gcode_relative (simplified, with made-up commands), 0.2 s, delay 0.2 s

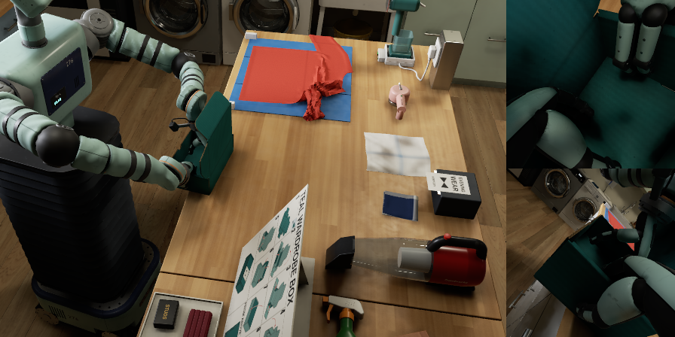R 486 -58 925, -2 17 -99, -2 99 17, 18, tips 13 33 103, 17 63 105, 4 64 105. L 481 61 928, -36 4 -93, -93 11 36, 61, tips 13 -3 105, 18 -77 105, 3 -76 105. Base. Camera 1010 -1021 1966, -23 71 -67, 94 33 2

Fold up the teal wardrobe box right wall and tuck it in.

T1 G91 G1 X0.7 Y0.4 Z-0.1 A-7.8 B-0.2 C0.0 S3.3
T1 M100 (thumb) 0.7 1.3 -0.7
T1 M100 (index) 0.4 1.1 1.2
T1 M100 (middle) 0.5 2.1 1.0
T2 G91 G1 X-0.2 Y0.3 Z0.0 A0.0 B0.0 C0.0 S68.7
